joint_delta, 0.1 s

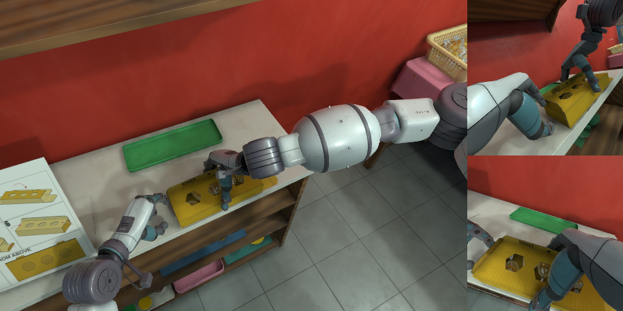R joints 126 31 -98 104 56 -63 97, 796 61 38, -5 34 -94, 99 -12 -9, 99, tips 21 -15 151, 30 103 155, 6 106 156. L joints 60 45 -14 107 79 -51 -11, 786 228 52, 26 -48 -84, -74 46 -50, 26, tips 21 -26 153, 22 -90 155, 9 -54 93. Torso joints 285. Base. Camera 397 222 782, 51 -29 -81, -51 -86 -1

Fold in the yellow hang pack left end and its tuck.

R500500500500498501501485t499516503i500482498m500490498 L518494493484536479469499t499500500i500500499m500500500 B500500500
